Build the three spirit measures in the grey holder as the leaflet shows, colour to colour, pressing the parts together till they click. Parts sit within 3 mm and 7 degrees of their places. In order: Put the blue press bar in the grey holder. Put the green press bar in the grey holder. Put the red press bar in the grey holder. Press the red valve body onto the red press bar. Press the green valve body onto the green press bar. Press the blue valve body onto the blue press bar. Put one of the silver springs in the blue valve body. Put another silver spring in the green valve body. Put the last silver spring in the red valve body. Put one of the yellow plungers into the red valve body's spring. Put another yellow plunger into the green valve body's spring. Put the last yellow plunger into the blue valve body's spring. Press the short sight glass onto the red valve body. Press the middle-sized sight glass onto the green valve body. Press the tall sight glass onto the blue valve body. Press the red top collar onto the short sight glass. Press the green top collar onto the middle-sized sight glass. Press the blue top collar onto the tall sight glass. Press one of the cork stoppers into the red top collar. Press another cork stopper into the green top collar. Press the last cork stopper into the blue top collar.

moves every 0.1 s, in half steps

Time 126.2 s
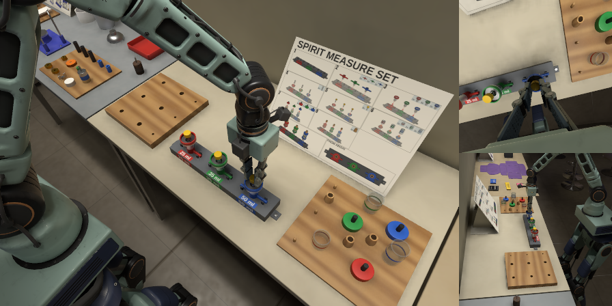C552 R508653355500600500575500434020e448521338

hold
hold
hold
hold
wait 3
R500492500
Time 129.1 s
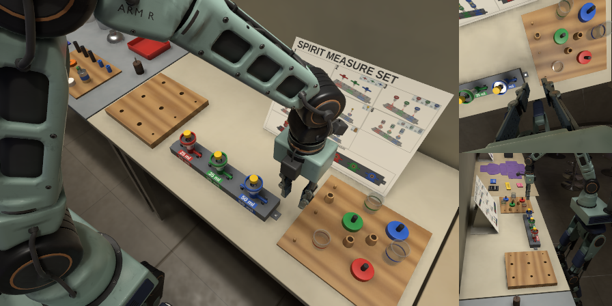C552 R532643334500600500575500434033e465517315

B496474500
B497480499
B498486499
B499492500
hold
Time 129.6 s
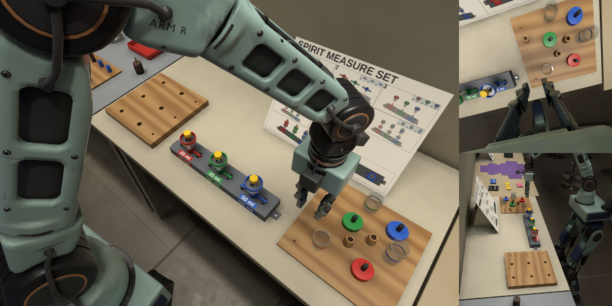C552 R538643328500600500575500434033e473517308

hold
R503508498500500500522
R512520492
R522538486
R529552483
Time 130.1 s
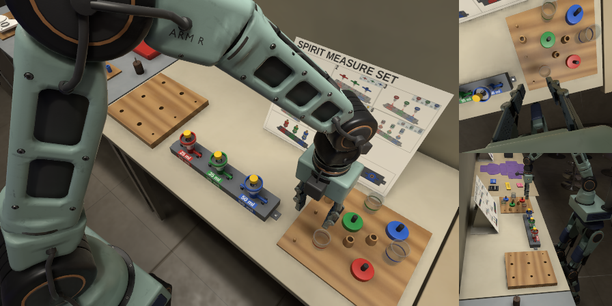C552 R541649326500600500575500434055e476519309

R533560481500498500500
R533558481
R523542484
R515526490
R507510496
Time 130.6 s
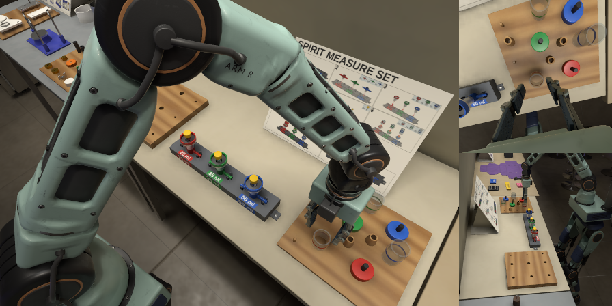C552 R547660323500600500576500435055e487527311

hold
hold
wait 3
R501500502
hold
hold
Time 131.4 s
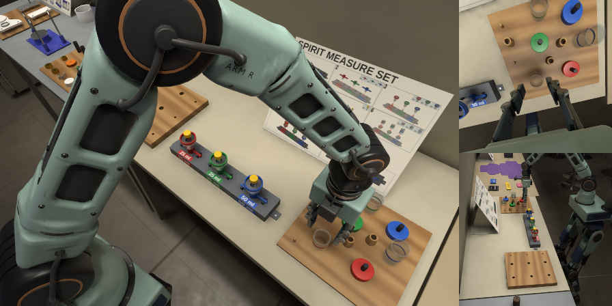C552 R547661323500600500576500435055e487527311

hold
R501514497
R501528494
R499538496
R499538498
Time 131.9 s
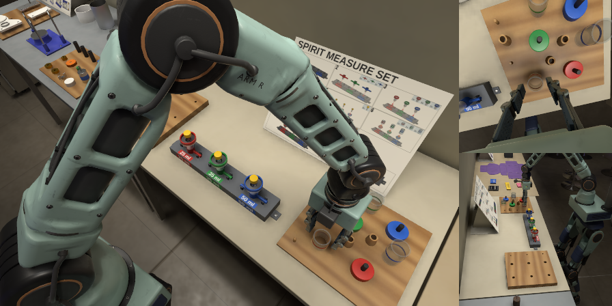C552 R547667322500600500576500435055e490530311

R500530500
R502518499
R500508500
R500502500
hold
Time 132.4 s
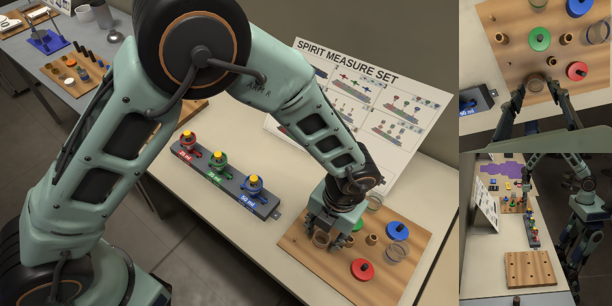C552 R548671322500600500576500435055e493532312

R500500500500500500460
R500500500500500500460
R500500500500500500460
R500500500500500500460
R500500500500500500490
